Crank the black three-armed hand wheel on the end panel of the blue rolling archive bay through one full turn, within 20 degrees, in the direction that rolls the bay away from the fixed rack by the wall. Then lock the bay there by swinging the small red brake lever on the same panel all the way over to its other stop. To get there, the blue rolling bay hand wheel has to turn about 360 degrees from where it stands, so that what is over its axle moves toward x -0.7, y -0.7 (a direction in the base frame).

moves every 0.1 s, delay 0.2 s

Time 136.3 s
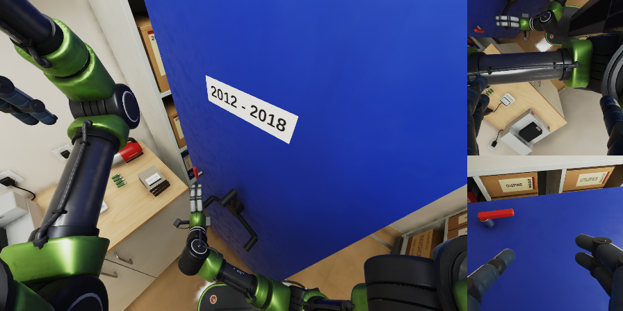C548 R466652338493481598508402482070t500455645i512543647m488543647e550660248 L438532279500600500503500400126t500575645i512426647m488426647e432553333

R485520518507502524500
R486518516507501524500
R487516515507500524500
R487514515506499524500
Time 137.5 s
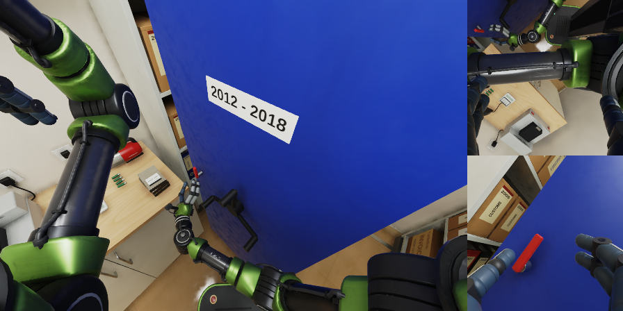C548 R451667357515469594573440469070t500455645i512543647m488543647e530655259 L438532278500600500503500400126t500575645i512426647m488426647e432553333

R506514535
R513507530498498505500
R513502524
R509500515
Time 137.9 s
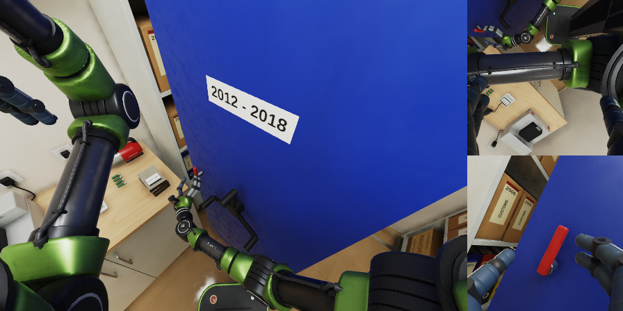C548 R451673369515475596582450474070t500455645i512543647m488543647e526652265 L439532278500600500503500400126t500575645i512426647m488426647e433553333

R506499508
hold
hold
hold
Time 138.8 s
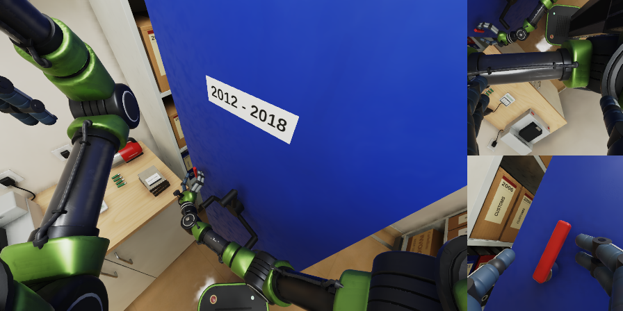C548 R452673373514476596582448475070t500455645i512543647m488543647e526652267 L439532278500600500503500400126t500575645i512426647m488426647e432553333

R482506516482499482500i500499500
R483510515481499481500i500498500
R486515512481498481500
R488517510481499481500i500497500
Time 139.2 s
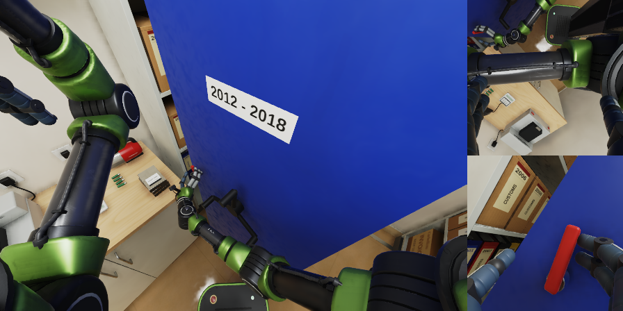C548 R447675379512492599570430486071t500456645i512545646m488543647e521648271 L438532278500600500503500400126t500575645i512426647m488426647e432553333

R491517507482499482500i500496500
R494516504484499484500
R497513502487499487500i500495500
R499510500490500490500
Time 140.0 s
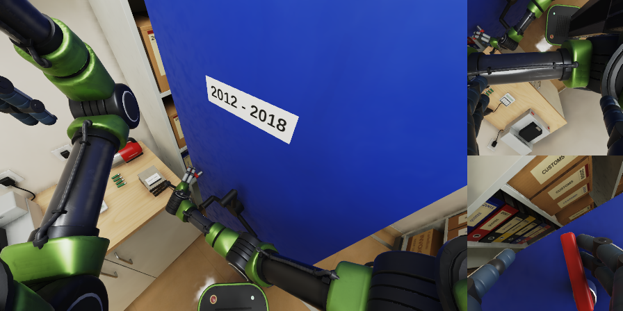C548 R443684382512515598548413508071t500456645i512544646m488545647e513641278 L438532278500600500503500400126t500575645i512426647m488426647e432553333

Ri500496500
hold
R500499498t500495500i500501500m500502500
R498495496t500487500i500511500m500512500
R495489492t500479500i500523499m500520499
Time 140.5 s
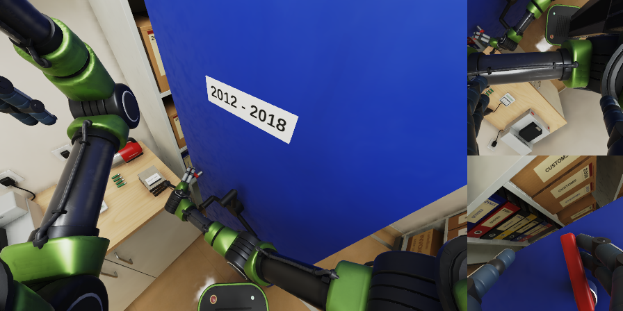C548 R443684382512516598547412509071t500455646i512543647m488545647e512641278 L438532278500600500503500400126t500575645i512426647m488426647e432553333

R488484484t500475500i500530499m500527499
R481481476t500484500i500520499m500515500
R474483468t500490499i500510499m500510499
R469485463i500501500m500503500
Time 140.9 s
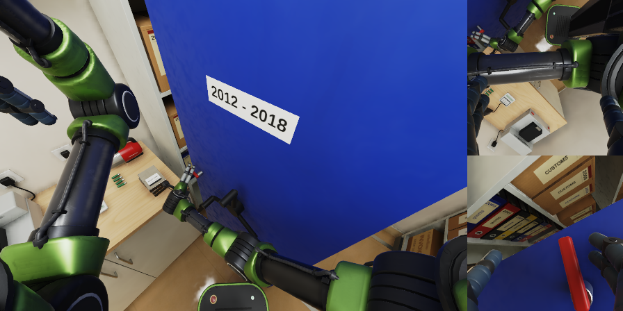C548 R441681379512517598547412509121t500431646i512570647m488569647e512641276 L439532278500600500503500400126t500575645i512426647m488426647e433553333

R468490462
R468493463
R472496468
R478498474
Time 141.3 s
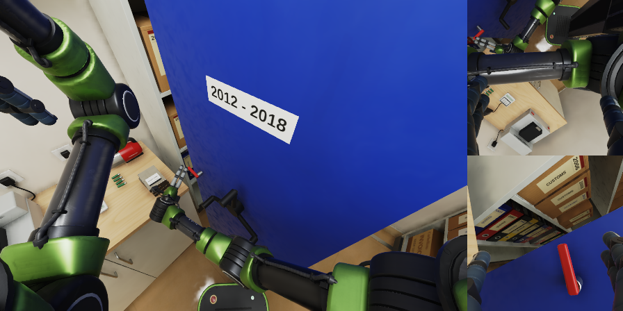C548 R430677368512516598547412509126t500425645i512574647m488574646e506640273 L439532278500600500503500400126t500575645i512426647m488426647e433553333

R486498483
R493499490
hold
hold
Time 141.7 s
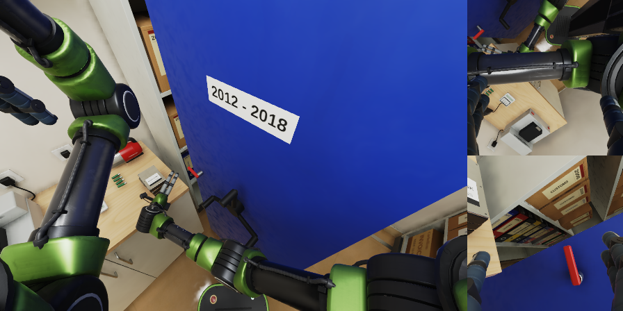C548 R424677361512516598547412509126t500425645i512574647m488574646e503637271 L439532278500600500503500400126t500575645i512426647m488426647e433553333

hold
hold
hold
hold
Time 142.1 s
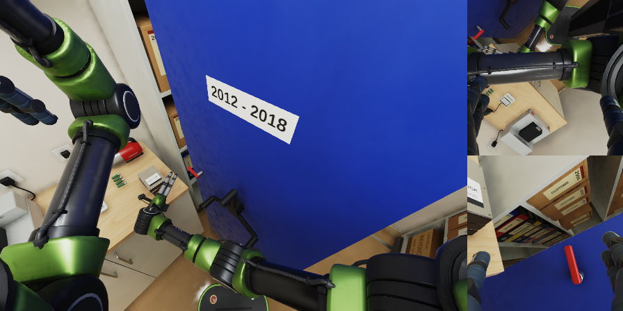C548 R424676361512516598547412509126t500425645i512574647m488574646e502637271 L439532278500600500503500400126t500575645i512426647m488426647e433553333

hold
hold
hold
hold
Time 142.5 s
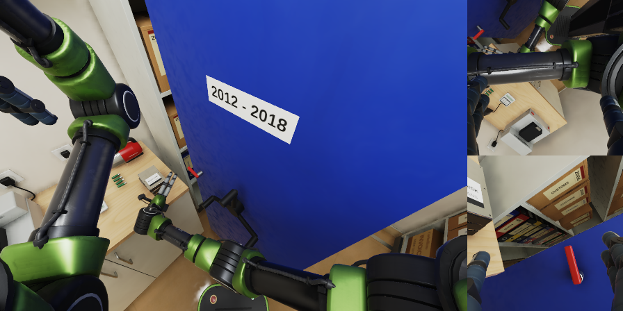C548 R424676361512516598547412509126t500425645i512574647m488574646e502637271 L439532278500600500503500400126t500575645i512426647m488426647e433553333

hold
hold
hold
hold
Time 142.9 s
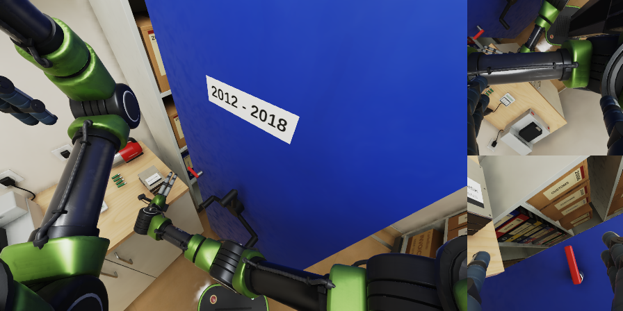C548 R424676361512516598547412509126t500425645i512574647m488574646e502637271 L439532278500600500503500400126t500575645i512426647m488426647e433553333

done
